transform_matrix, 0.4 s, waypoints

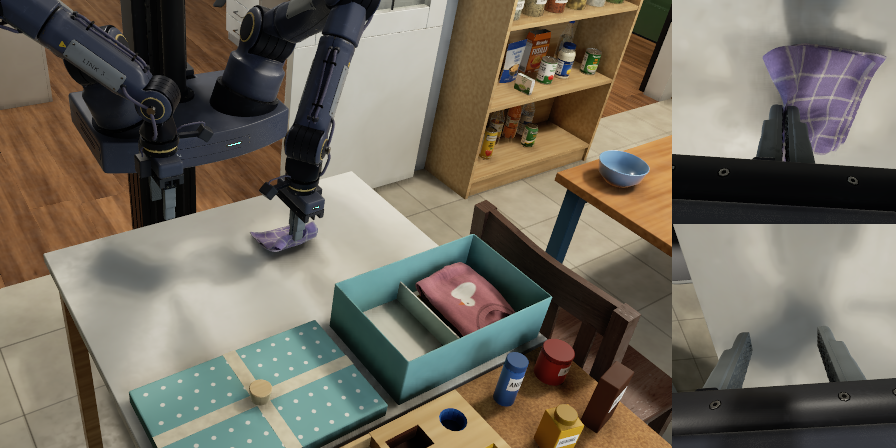R 375 -188 152, -1 -1 -100, 100 1 -1, 60. L 456 74 54, -5 0 -100, -100 -8 4, 3. Base. Camera 1465 -562 945, -66 48 -58, 53 84 10
right matrix: -0.008 1.000 -0.006 0.375 1.000 0.008 -0.008 -0.188 -0.008 -0.006 -1.000 0.152; gripper: 0.060
left matrix: 0.076 -0.996 -0.045 0.456 -0.997 -0.076 -0.001 0.074 -0.003 0.045 -0.999 0.054; gripper: 0.003
base: 0.000 0.000 0.000

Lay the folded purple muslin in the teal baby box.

right matrix: -0.008 1.000 -0.006 0.376 1.000 0.008 -0.008 -0.188 -0.008 -0.006 -1.000 0.152
left matrix: 0.075 -0.997 -0.005 0.385 -0.997 -0.075 0.002 0.084 -0.003 0.004 -1.000 0.184; gripper: 0.000
